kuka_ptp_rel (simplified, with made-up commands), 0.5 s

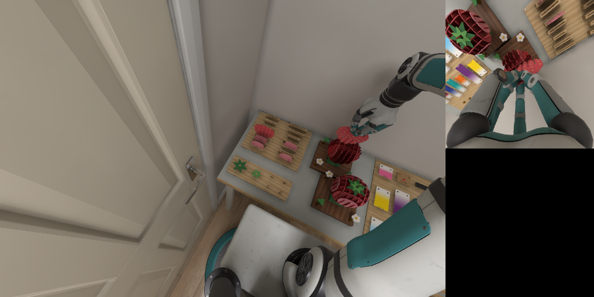R joints 2 18 102 0 60 -1, 577 -16 277, 0 0 -100, 100 -2 0, 10, tips 0 -11 147, 8 -2 149, 7 12 147, -7 12 147, -8 -2 149. Torso joints 710. Base. Camera 0 219 831, 44 24 -87, 48 -88 0

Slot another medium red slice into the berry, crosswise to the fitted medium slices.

PTP_REL {A1 3.82, A2 0.36, A3 1.38, A4 0.01, A5 -1.75, A6 -3.82}
GRIP(0.0)
SET_index({index_x 1.0, index_y 1.1, index_z -0.1})
SET_little({little_x -1.0, little_y 1.2, little_z -0.1})
